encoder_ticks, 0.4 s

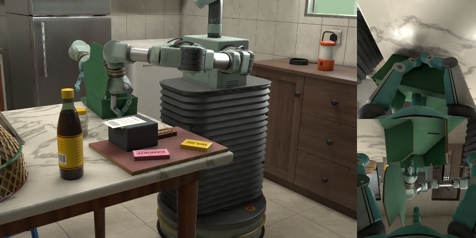R joints 75 50 -64 87 -67 81 34, 528 -137 110, -4 91 -41, -87 17 46, 142, tips 0 -98 137, 87 50 134, -85 49 137. L joints 99 26 -94 78 -106 111 49, 538 120 27, -16 -13 -98, 83 52 -21, 17, tips 0 18 145, -3 2 145, -24 -14 146. Torso joints 136. Base. Camera 1194 1570 453, -51 -81 -27, -85 53 2
2905,2615,1315,3040,1291,2967,2433,142,0,-98,137,87,50,134,-85,49,137,3173,2345,974,2939,837,3312,2601,17,0,18,145,-3,2,145,-24,-14,146,136,0,0,2048

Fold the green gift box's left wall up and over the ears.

2925,2641,1319,3036,1293,3006,2418,142,0,-90,142,79,46,141,-75,43,144,3173,2345,974,2939,837,3312,2601,12,0,14,144,-8,4,141,-18,-10,144,136,0,0,2048
